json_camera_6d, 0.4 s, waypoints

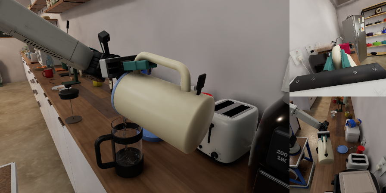R 8 -78 432, 73 8 -68, -68 26 -69, 20. Camera 436, -2 -94 -34
{"arm": {"position": [0.008, -0.078, 0.432], "rotation": [-0.123, -0.962, -0.242, -0.675, 0.260, -0.690], "gripper": 0.020}}

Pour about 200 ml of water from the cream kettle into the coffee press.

{"arm": {"position": [0.005, -0.083, 0.434], "rotation": [-0.161, -0.964, -0.210, -0.675, 0.263, -0.689], "gripper": 0.001}}
